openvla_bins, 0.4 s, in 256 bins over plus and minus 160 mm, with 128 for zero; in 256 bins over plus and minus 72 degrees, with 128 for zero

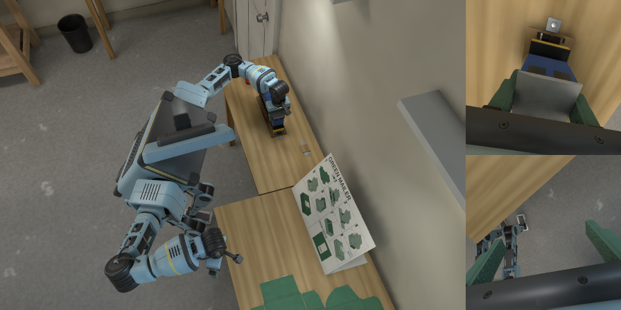R -52 383 1378, 4 51 86, -20 85 -50, 110. L 224 -192 1916, 5 52 86, -96 25 -9, 57. Base. Camera 1645, -4 -51 -86

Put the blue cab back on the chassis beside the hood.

128 128 128 128 128 128 255 128 132 134 128 128 128 119 128 128 128
